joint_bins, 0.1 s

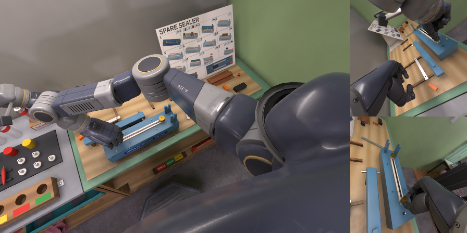R joints -19 75 -93 44 91 -113 -163, 405 46 109, 0 -1 -100, -66 -75 1, 1, tips 15 35 124, 16 58 125, 6 44 75, -10 40 66, -21 39 59. L joints 33 72 -80 49 106 -77 -80, 579 173 135, -1 0 -100, 0 100 0, 8, tips 17 -30 106, 18 -63 107, 7 -43 74, -10 -40 66, -21 -39 59. Torso joints 618. Base. Head -30 60. Camera 92 -32 682, 43 -25 -87, -50 -87 0

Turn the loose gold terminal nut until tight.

133 126 134 126 135 132 149 5 128 128 128 128 128 128 128 128 128 128 128 128 128 128 128 128 128 128 128 128 128 128 22 128 128 128 128 128 128 128 128 128 128 128 128 128 128 128 128 128 128 128 128 128
